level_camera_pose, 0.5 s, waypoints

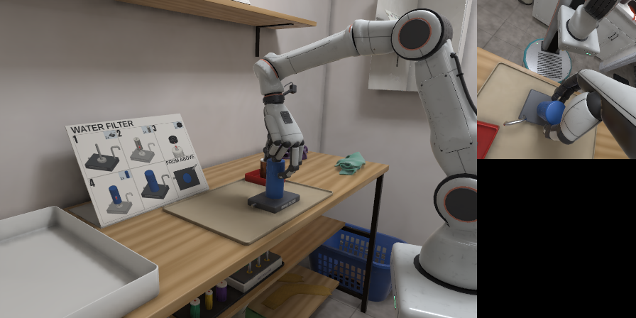R 125 285 1043, -24 92 31, 57 39 -72, 62, tips 22 23 177, 34 107 178, 8 107 178, -14 60 80, -31 60 72. Base. Camera 1240, 0 25 97, 100 -2 0
R531571511476592531557539428062t500500500i500500500m500500500r500500500l500500500 B500500500

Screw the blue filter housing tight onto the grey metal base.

R532569511462592494591538514074t500495500i500506500m501506500r500498512l501497507
